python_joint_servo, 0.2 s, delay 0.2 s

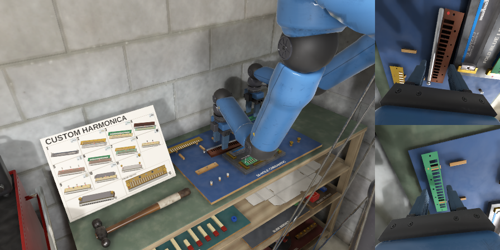R joints -1 36 54 0 -90 -89, 640 -204 61, 0 0 -100, -100 1 0, 46. L joints -16 16 85 0 -98 102, 524 91 53, 4 0 -100, -100 7 -4, 55. Torso joints 780. Base. Camera -287 726 757, 74 -43 -51, -53 -85 -5
right.servo_j([-0.019, 0.625, 0.943, 0.004, -1.568, -1.546])
right.gripper.move(0.046)
left.servo_j([-0.276, 0.273, 1.480, -0.005, -1.716, 1.779])
left.gripper.move(0.055)
torso.move(0.780)
base.move(0.000, 0.000, 0.000)

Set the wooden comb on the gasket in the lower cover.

left.servo_j([-0.235, 0.253, 1.467, -0.003, -1.683, 1.726])
